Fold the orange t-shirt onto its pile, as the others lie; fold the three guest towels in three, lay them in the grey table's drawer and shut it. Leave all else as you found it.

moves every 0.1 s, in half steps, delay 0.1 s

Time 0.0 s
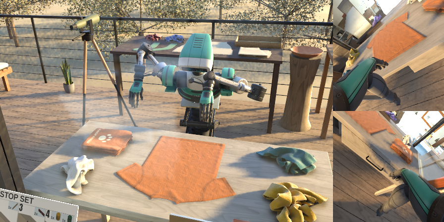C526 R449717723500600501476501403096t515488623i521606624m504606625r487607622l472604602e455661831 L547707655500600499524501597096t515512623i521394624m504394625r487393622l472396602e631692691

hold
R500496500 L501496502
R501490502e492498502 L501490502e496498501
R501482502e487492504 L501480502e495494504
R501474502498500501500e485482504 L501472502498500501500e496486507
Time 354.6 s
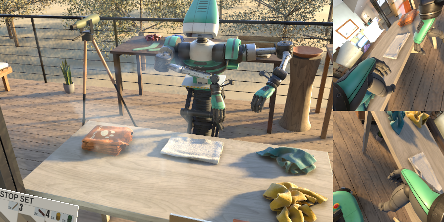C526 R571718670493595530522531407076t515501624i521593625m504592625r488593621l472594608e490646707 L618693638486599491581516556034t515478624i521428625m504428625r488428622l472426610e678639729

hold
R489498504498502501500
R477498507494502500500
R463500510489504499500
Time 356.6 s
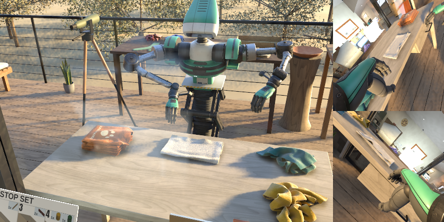C526 R499732680489591459492458409076t515501624i521593625m504592625r488593621l472594608e435662754 L618693637486599491581516556034t515478624i521428625m504428625r488428622l472426610e678639729

R416552512470512503500e489542564
R417556510470510503500e498540551
R421558509469510502500
R429556508471510501500
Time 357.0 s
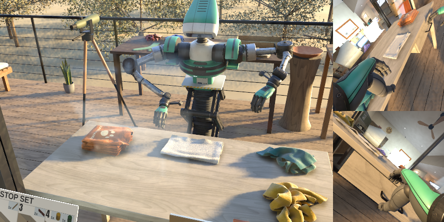C526 R483741682483581444486441420076t515501624i521593625m504592625r488593621l472594608e433668764 L618693637486599491581516556034t515478624i521428625m504428625r488428622l472426610e678639729

R439550507475510502500
R449544504482508502500
R459536503484506501500
R471526501487506500500
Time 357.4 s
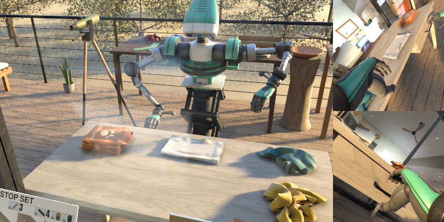C526 R468753683478568430482427434076t515501624i521593625m504592625r488593621l472594608e436677765 L618693637486599491581516556034t515478624i521428625m504428625r488428622l472426610e678639729

R479518500492504501500
R490510501
hold
R500500500
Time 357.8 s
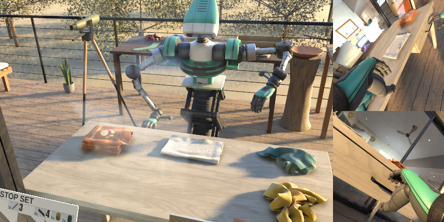C526 R464757683477564427480423439076t515501624i521593625m504592625r488593621l472594608e437679765 L618693637486599491581516556034t515478624i521428625m504428625r488428622l472426610e678639729

hold
hold
Rt516509502i501509499m500504500r500501500
Rt545534495i502520495m500517500r499509499l499503499
Rt556560478i504536483m500539493r498523496l496509496
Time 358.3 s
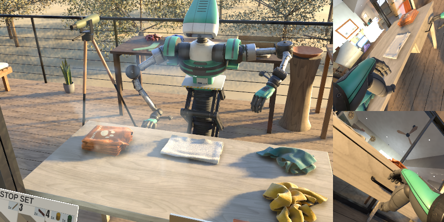C526 R464757683476564427480424439075t525506626i521598624m504595625r488594621l472594608e437679765 L618693637486599491581516556034t515478624i521428625m504428625r488428622l472426610e678639729

Rt537576459i504535480m500547484r496540485l491521487
Rt499571456i504527480m501540479r496535483l490524481
Ri502515487m501519487r497525482l492518484
Rt484519489i501505495r499508494l496508491
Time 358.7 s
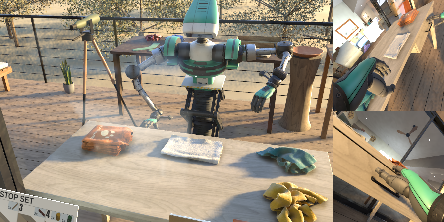C526 R464757683476564427480424439042t576582587i526636605m504644611r484632609l464613596e437679765 L618693637486599491581516556034t515478624i521428625m504428625r488428622l472426610e678639729

Rt491505498i500493505m500496502r500501499l498504495
Rt499500500i498470514m500479511r501488508l500500499
Rt502497502i497452509m500456512r502467513l502485508
Rt505495503i497456500m500446502r503451506l505464508
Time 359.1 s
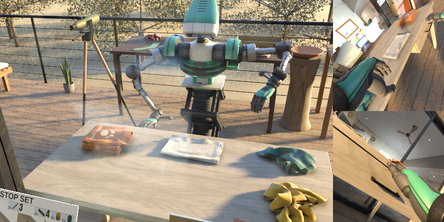C526 R464757683476565427480424439011t559601576i525621611m505635615r483632608l461618591e437679765 L618693637486599491581516556034t515478624i521428625m504428625r488428622l472426610e678639729

Rt505495502i499470492m500459493r503455496l506455500
Rt504497502r502474493
hold
Rr500496498l501495497
